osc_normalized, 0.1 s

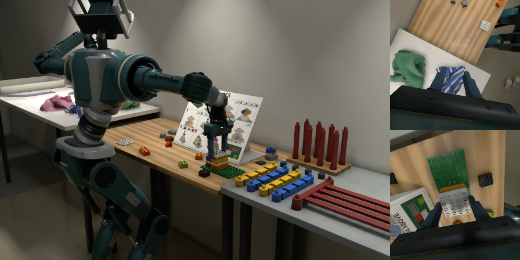R 284 -398 72, -1 0 -100, -100 3 1, 63. L 285 501 322, 9 -33 -94, -97 -24 -1, 40. Base. Camera -784 -1401 584, 66 70 -28, 73 -69 -1

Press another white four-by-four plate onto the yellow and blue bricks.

[0.002, -0.003, -0.006, 0.000, 0.000, 0.000, 0.03, 0.000, 0.000, 0.000, 0.000, 0.000, 0.000, 0.27, 0.000, 0.000, 0.000]
